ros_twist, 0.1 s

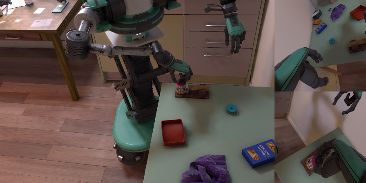R 408 41 85, 0 0 -100, 18 98 0, 33, tips 16 23 124, 23 71 125, 6 71 125, -10 40 65, -22 39 58. L 426 300 180, 1 1 -100, -97 23 0, 54, tips 15 -12 124, 24 -81 126, 6 -81 125, -10 -41 66, -21 -39 60. Base. Camera 1336 -498 993, -70 24 -67, 41 91 -10

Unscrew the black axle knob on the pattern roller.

right_twist: {linear: {x: 0.000, y: 0.000, z: -0.005}, angular: {x: -0.01, y: -0.01, z: -1.26}}
right_gripper: {position: 0.033}
right_thumb: {thumb_x: 0.000, thumb_y: 0.000, thumb_z: 0.000}
right_index: {index_x: 0.000, index_y: 0.000, index_z: 0.000}
right_middle: {middle_x: 0.000, middle_y: 0.000, middle_z: 0.000}
right_ring: {ring_x: 0.000, ring_y: 0.000, ring_z: 0.000}
right_little: {little_x: 0.000, little_y: 0.000, little_z: 0.000}
left_twist: {linear: {x: 0.000, y: 0.000, z: 0.000}, angular: {x: 0.00, y: 0.00, z: 0.00}}
left_gripper: {position: 0.054}
left_thumb: {thumb_x: 0.000, thumb_y: 0.000, thumb_z: 0.000}
left_index: {index_x: 0.000, index_y: 0.000, index_z: 0.000}
left_middle: {middle_x: 0.000, middle_y: 0.000, middle_z: 0.000}
left_ring: {ring_x: 0.000, ring_y: 0.000, ring_z: 0.000}
left_little: {little_x: 0.000, little_y: 0.000, little_z: 0.000}
cmd_vel: {linear: {x: 0.000, y: 0.000}, angular: {z: 0.00}}
